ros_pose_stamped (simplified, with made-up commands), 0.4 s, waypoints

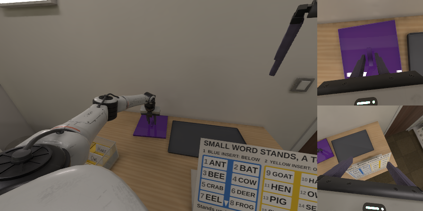R 562 35 521, 40 6 -91, 14 -99 0, 128. L 560 638 32, 23 20 -95, 67 -74 0, 36. Base. Camera 130 68 589, 57 66 -50, 75 -66 0
right_pose: {position: {x: 0.5618, y: 0.0355, z: 0.5208}, orientation: {x: -0.976, y: -0.068, z: -0.209, w: 0.014}}
right_gripper: {position: 0.1280}
left_pose: {position: {x: 0.5598, y: 0.6380, z: 0.0320}, orientation: {x: -0.922, y: -0.355, z: -0.145, w: 0.055}}
left_gripper: {position: 0.0357}
base: {forward: 0.0000, left: 0.0000, turn_left: 0.000}

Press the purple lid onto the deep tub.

right_pose: {position: {x: 0.5617, y: 0.0355, z: 0.5208}, orientation: {x: -0.976, y: -0.068, z: -0.208, w: 0.014}}
left_pose: {position: {x: 0.5601, y: 0.6381, z: 0.0323}, orientation: {x: -0.922, y: -0.355, z: -0.147, w: 0.055}}
left_gripper: {position: 0.0000}
base: {forward: 0.0000, left: -0.0001, turn_left: -0.001}
